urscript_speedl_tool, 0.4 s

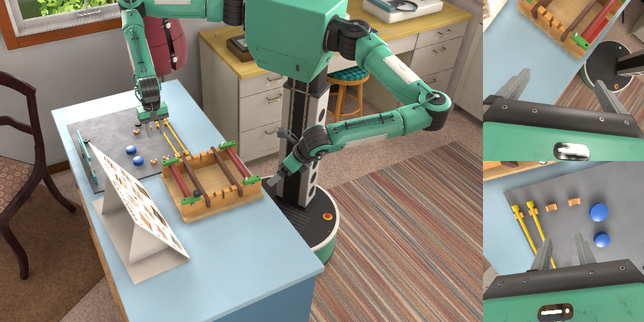R -332 1143 1507, 1 100 0, -91 1 -41, 40. L 130 1030 1154, -43 85 31, 57 -1 82, 110. Base. Camera 1267, 0 65 76, 100 0 0

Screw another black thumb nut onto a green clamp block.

speedl(in_tool([-0.191, 0.015, 0.033, 0.00, 0.01, -0.70]), a=5) # right
rq_move(163) # right
speedl(in_tool([0.001, 0.000, 0.000, 0.00, 0.00, 0.00]), a=5) # left
rq_move(0) # left
set_base([0.000, 0.000, 0.000])
